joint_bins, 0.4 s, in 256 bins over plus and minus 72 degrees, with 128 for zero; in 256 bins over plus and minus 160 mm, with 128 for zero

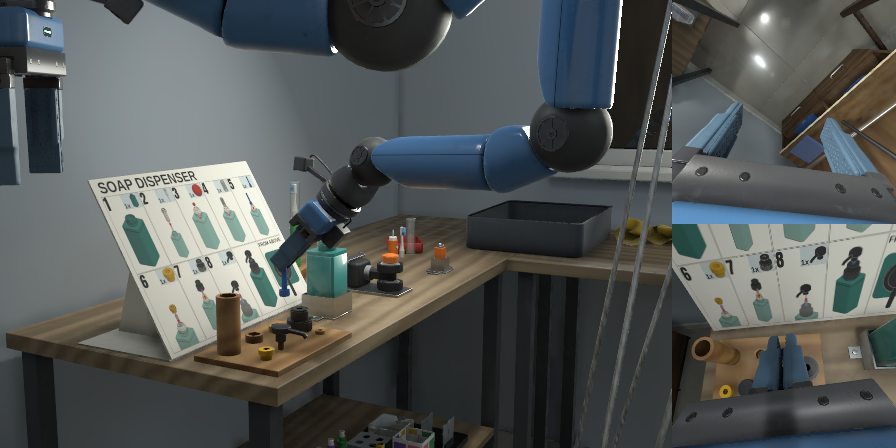R joints 44 -6 93 20 -47 152, 448 -498 131, 64 -28 -72, -41 -91 -1, 8. L joints -12 40 75 0 -115 12, 632 94 333, 0 0 -100, 0 100 0, 94. Torso joints 845. Base. Camera 383 767 386, -2 -99 -15, -100 2 0

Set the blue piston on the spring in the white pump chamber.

150 127 143 134 110 117 0 128 128 128 128 128 128 255 128 128 128 128
